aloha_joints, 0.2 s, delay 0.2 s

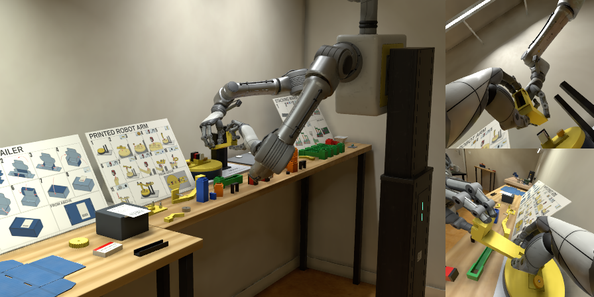R joints 69 16 -66 69 102 -53 -23, 625 156 149, -30 17 -94, 19 98 11, 28, tips 15 28 134, 26 71 136, 7 72 135, -11 47 60. L joints 8 47 -54 106 -98 -55 125, 535 170 190, 95 -15 -29, -27 15 -95, 52, tips 13 -15 134, 26 -83 135, 7 -83 135, -11 -43 66. Torso joints 814. Base. Camera -759 2057 604, 57 -80 -20, -82 -58 0
[0.140, 0.829, -0.947, 1.854, -1.718, -0.953, 2.187, 0.50, 0.013, -0.015, 0.134, 0.026, -0.083, 0.135, 0.007, -0.083, 0.135, -0.011, -0.043, 0.066, 1.196, 0.287, -1.144, 1.209, 1.780, -0.922, -0.404, 0.27, 0.015, 0.028, 0.134, 0.026, 0.071, 0.136, 0.007, 0.072, 0.135, -0.011, 0.047, 0.060, 0.814, 0.000, 0.000, 0.000]

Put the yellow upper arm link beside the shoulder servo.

[0.139, 0.829, -0.947, 1.855, -1.718, -0.953, 2.186, 0.36, 0.015, -0.049, 0.126, 0.024, -0.065, 0.132, 0.007, -0.066, 0.130, -0.011, -0.045, 0.061, 1.196, 0.287, -1.143, 1.208, 1.782, -0.923, -0.404, 0.30, 0.015, 0.026, 0.133, 0.027, 0.073, 0.136, 0.007, 0.073, 0.135, -0.011, 0.046, 0.061, 0.814, 0.000, 0.000, 0.000]
